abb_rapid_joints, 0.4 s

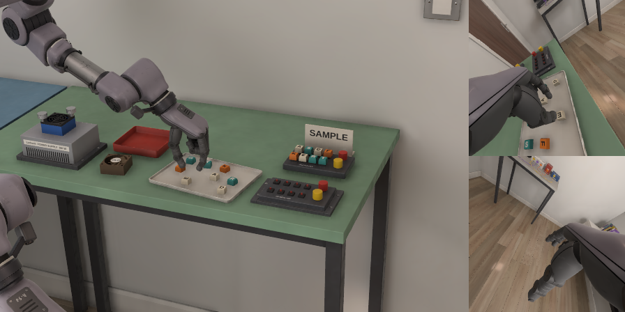R joints 21 22 82 23 -67 -3, 592 -425 190, 0 0 -100, 100 0 0, 96, tips 15 -12 123, 26 105 124, 5 106 125, -16 106 122, -40 102 103. L joints -42 11 114 -14 -39 37, 238 345 56, 0 0 -100, -94 -33 0, 15, tips 15 -26 124, 22 -67 126, 5 -43 74, -11 -40 66, -27 -37 59. Torso joints 733. Base. Camera 1190 -923 860, -49 75 -45, 84 54 -3
T_ROB_R: MoveAbsJ [21.5,21.8,82.2,22.8,-67.3,-3.1], vmax, fine, tool0;
T_ROB_R: g_MoveTo 96.0;
T_ROB_R: Set_thumb [15.0,-12.0,123.1];
T_ROB_R: Set_index [25.9,105.4,124.4];
T_ROB_R: Set_middle [5.0,106.3,125.3];
T_ROB_R: Set_ring [-16.1,106.2,121.7];
T_ROB_R: Set_little [-39.7,102.0,103.2];
T_ROB_L: MoveAbsJ [-41.6,10.7,114.0,-13.9,-39.5,37.0], vmax, fine, tool0;
T_ROB_L: g_MoveTo 14.7;
T_ROB_L: Set_thumb [14.9,-25.6,124.2];
T_ROB_L: Set_index [22.3,-67.2,125.6];
T_ROB_L: Set_middle [5.0,-43.3,73.9];
T_ROB_L: Set_ring [-11.3,-40.3,65.6];
T_ROB_L: Set_little [-27.0,-37.5,59.5];
Set_torso [732.6];
Set_base [0.0,0.0,0.0];

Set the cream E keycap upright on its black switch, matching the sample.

T_ROB_R: MoveAbsJ [21.4,21.8,82.2,22.8,-67.3,-3.1], vmax, fine, tool0;
T_ROB_L: MoveAbsJ [-43.7,9.6,113.6,-16.6,-37.3,39.3], vmax, fine, tool0;
T_ROB_L: g_MoveTo 14.4;
T_ROB_L: Set_thumb [15.0,-25.6,124.3];
T_ROB_L: Set_index [22.4,-67.4,125.6];
T_ROB_L: Set_middle [5.0,-43.8,73.1];
T_ROB_L: Set_ring [-11.5,-40.2,65.2];
T_ROB_L: Set_little [-27.4,-38.0,58.8];
Set_base [-0.1,0.0,0.0];
